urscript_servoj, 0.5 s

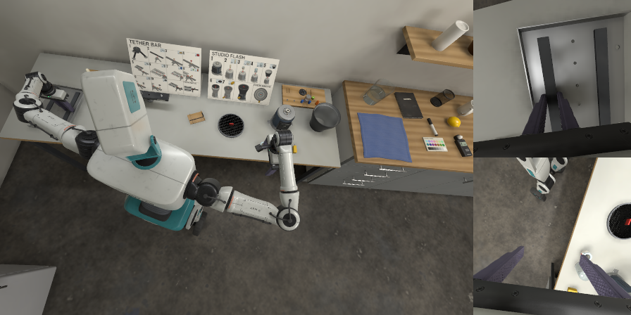R joints 119 90 -100 118 -81 107 -86, 328 -430 253, 0 0 -100, 90 43 0, 128. L joints 62 85 -95 45 113 -66 -32, 271 758 15, 0 0 -100, -22 97 0, 24. Torso joints 388. Base. Camera -97 -305 1218, 37 2 -93, 35 -93 12
servoj([2.0830, 1.5696, -1.7402, 2.0517, -1.4070, 1.8719, -1.5070]) # right
rq_move(0) # right
servoj([1.0774, 1.4865, -1.6519, 0.7841, 1.9675, -1.1491, -0.5596]) # left
rq_move(208) # left
set_torso([0.388])
set_base([0.000, 0.000, 0.0000])

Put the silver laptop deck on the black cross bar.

servoj([2.0824, 1.5704, -1.7409, 2.0506, -1.4078, 1.8711, -1.5092]) # right
servoj([1.2315, 1.6010, -1.4816, 0.9202, 1.7295, -1.3814, -0.4496]) # left
rq_move(252) # left
set_base([0.000, 0.000, -0.0004])
